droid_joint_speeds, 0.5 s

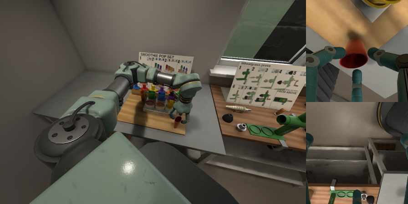R joints -1 126 -4 126 -83 78 97, 318 -411 257, 0 0 -100, 0 100 0, 142, tips 0 -82 147, 71 41 147, -71 41 147. L joints 78 39 -83 117 -137 115 50, 432 159 99, 0 0 -100, 98 20 0, 42, tips 0 28 147, 26 -15 146, -25 -14 147. Torso joints 358. Base. Head 41 47. Camera 85 51 591, 51 45 -74, 66 -75 0

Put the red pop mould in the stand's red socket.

[0.00, 0.00, 0.00, 0.00, 0.00, 0.00, 0.00, 0.00, 0.000, 0.000, 0.000, 0.000, 0.000, 0.000, 0.000, 0.000, 0.000, -0.01, 0.00, -0.01, -0.01, 0.00, -0.02, -0.02, 0.87, 0.000, -0.012, -0.004, -0.011, 0.007, -0.003, 0.013, 0.007, -0.003, 0.000, 0.000, 0.000, 0.000, 0.00, 0.00]
